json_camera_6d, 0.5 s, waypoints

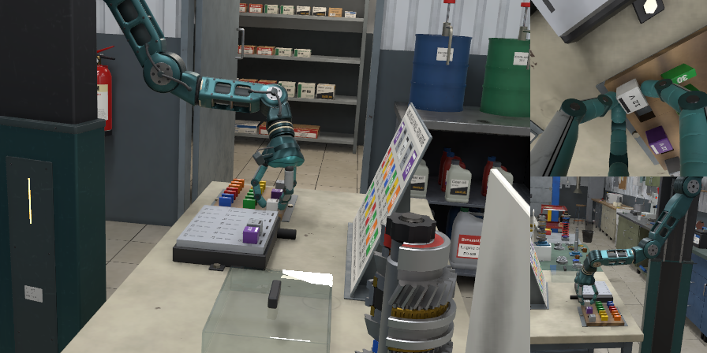R 35 62 1558, -5 97 24, -38 -24 89, 20, tips 0 -8 153, 33 19 153, -8 4 153. Base. Camera 480, 5 -97 -25
{"arm": {"position": [0.035, 0.062, 1.558], "rotation": [-0.925, 0.050, -0.376, -0.376, -0.242, 0.894], "gripper": 0.020, "thumb": [0.000, -0.008, 0.153], "index": [0.033, 0.019, 0.153], "middle": [-0.008, 0.004, 0.153]}, "base": [0.000, 0.000, 0.000]}

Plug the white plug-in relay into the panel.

{"arm": {"position": [0.036, 0.046, 1.554], "rotation": [-0.925, 0.050, -0.376, -0.376, -0.242, 0.894], "gripper": 0.035, "thumb": [0.000, 0.026, 0.126], "index": [-0.013, -0.007, 0.122], "middle": [0.033, -0.019, 0.109]}, "base": [0.000, 0.000, 0.000]}
